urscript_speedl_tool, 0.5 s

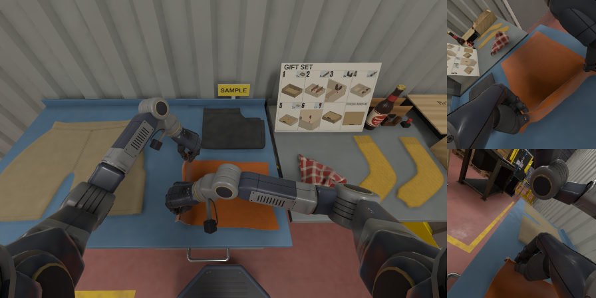R -142 608 216, -19 98 0, -98 -19 5, 0, tips 15 38 125, 21 51 126, 4 52 126, -12 47 122, -27 49 109. L -133 608 418, -19 98 0, -98 -19 5, 0, tips 17 -38 124, 22 -53 126, 4 -48 125, -12 -47 122, -27 -49 109. Base. Head 0 53. Camera 1507, 0 80 60, 100 0 0

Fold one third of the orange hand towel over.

speedl(in_tool([0.001, -0.081, -0.052, -0.22, 0.01, 0.01]), a=5) # right
rq_move(255) # right
set_thumb([0.000, 0.000, 0.000]) # right
set_index([0.000, 0.000, 0.000]) # right
set_middle([0.000, 0.000, 0.000]) # right
set_ring([0.000, 0.000, 0.000]) # right
set_little([0.000, 0.000, 0.000]) # right
speedl(in_tool([0.000, -0.081, -0.049, -0.22, 0.00, 0.00]), a=5) # left
rq_move(255) # left
set_thumb([0.000, 0.000, 0.000]) # left
set_index([0.000, 0.000, 0.000]) # left
set_middle([0.000, 0.000, 0.000]) # left
set_ring([0.000, 0.000, 0.000]) # left
set_little([0.000, 0.000, 0.000]) # left
set_base([0.000, 0.000, 0.000])
set_head([0.00, 0.00])
